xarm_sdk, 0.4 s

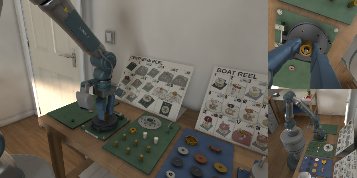R 222 -350 59, 1 1 -100, -58 81 0, 31. Base. Camera -368 -244 431, 86 -35 -37, -35 -93 7
arm.set_servo_cartesian([222.0, -350.1, 59.2, 179.8, 0.8, -144.2])
arm.set_gripper_position(291)
base.move(0.0, 0.0, 0.0)

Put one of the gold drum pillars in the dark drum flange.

arm.set_servo_cartesian([220.6, -349.3, 58.6, 179.7, 0.7, -144.2])
arm.set_gripper_position(417)
base.move(0.0, 0.1, 0.0)
